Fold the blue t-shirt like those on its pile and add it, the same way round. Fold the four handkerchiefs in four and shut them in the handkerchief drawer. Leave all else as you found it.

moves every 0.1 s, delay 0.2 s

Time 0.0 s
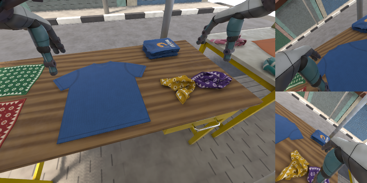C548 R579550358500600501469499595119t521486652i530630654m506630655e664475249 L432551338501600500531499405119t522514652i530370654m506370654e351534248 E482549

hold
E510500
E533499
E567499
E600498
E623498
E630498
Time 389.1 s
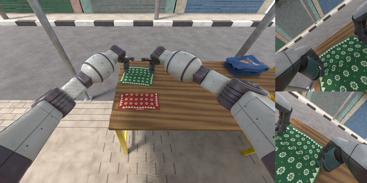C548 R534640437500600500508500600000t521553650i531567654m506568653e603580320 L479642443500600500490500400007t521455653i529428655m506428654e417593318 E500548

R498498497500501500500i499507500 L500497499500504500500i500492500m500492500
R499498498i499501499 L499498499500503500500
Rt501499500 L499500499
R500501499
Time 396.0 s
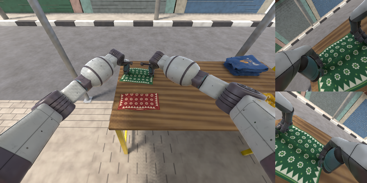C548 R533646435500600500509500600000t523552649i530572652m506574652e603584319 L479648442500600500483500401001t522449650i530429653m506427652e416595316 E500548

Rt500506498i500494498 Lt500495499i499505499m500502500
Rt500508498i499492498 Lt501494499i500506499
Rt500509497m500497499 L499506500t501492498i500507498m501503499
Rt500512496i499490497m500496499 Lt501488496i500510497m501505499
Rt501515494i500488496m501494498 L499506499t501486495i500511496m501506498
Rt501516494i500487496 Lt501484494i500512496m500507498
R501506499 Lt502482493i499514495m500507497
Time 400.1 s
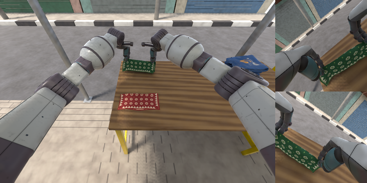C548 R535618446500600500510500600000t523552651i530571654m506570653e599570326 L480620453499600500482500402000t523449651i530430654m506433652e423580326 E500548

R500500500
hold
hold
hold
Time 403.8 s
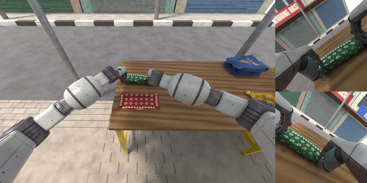C548 R530643409503597525509474596000t523552651i530572654m506570653e621591304 L476645415503597526483526405000t523449651i530429654m506432652e391609291 E500548

R500499496t500491501i500507501m500506501 L500499497t500509500i500493500m500494500
R499500497t500491500i500509500m500508500 L500499497t500509500i500491500m500491500
R499499497t500499500i500501500m500501500 L500499497t500499500i500499500m500499500
R499499497t500499500i500501500m500501500 L500499497t500501500i500499500m500499500
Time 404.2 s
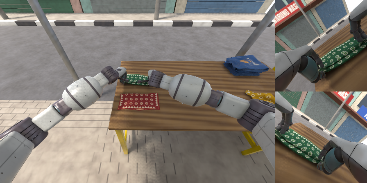C548 R530642407503597525509474596018t521539653i530577655m506577654e622591303 L476645414503597525483525405018t521462653i530423654m506423654e390609291 E500548

R500499497t500497500i500503500m500503500 L500500497t500503500i500497500m500497500
R500499497t500492500i500508500m500508500 L500499497t500508500i500492500m500492500
R500499497 L499499497t500507500
R500498497 L499498496
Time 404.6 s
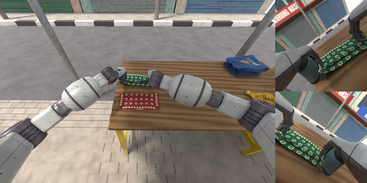C548 R529642405503597525509474596026t521535653i530581655m506581654e623591303 L476644412504597525483525405026t521465653i530419654m506419654e389609290 E500548

R499497497 L500497496t500502500
R499493496 L500493495
R499488494e503493501 L499488495
R500482495e504491502 L499482495
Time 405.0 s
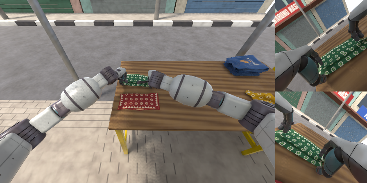C548 R529641404503597525509474596039t521528653i530588655m506588654e623591302 L476643411504597525483525405039t521472653i530412655m506412655e388609289 E500548

R500478496e504490503 L499478496
R499477496e503491503 L499478496
R499477497e503491503 L500477496
R500486497e502494502 L500485497
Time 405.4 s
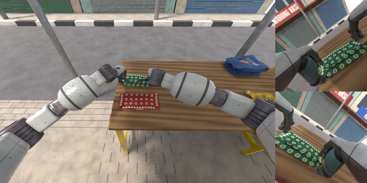C548 R529635402503597526509474596039t521528653i530588655m506588654e625588303 L475637409503597525483525405040t521472653i530412655m506412655e386607290 E500548

hold
hold
hold
hold
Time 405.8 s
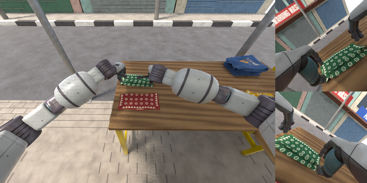C548 R529628401503597525509474596039t521528653i530588655m506588654e626586304 L475630408503597525483525405040t521472653i530412655m506412655e385605291 E500548

R501501510496500500500 L502502512496500501500
R503503520492500501500 L503504523492499501500e516489523
R504505527490501502500 L504505530490499501500
R505507526490501502500 L503507529490499502500
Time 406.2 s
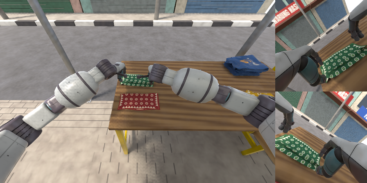C548 R529629402503597524509476597039t521528653i530588655m506588654e625585305 L475631409503597523483523404040t521472653i530412655m506412655e387605293 E500548

R504505524490500501500 L503505528490499502500
R505503524491500501500e486491514 L503504527491499501500
R504505524491501501500e484491515 L503504527491499501500
R504506524491501501500 L503506526491499502500
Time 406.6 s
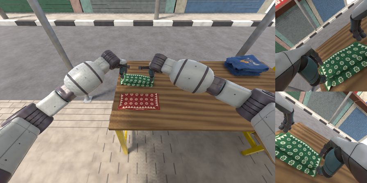C548 R531631412501600509510491599039t521528653i530588655m506588654e619583310 L476634420501600508484508402040t521472653i530412655m506412655e396599303 E500548

R502509517492500501500 L503508520493499501500
R503511511495500501500 L502512512495499501500
R502514506496500501500 L501514507496499501500
R502514506496500501500 L502513506496500501500
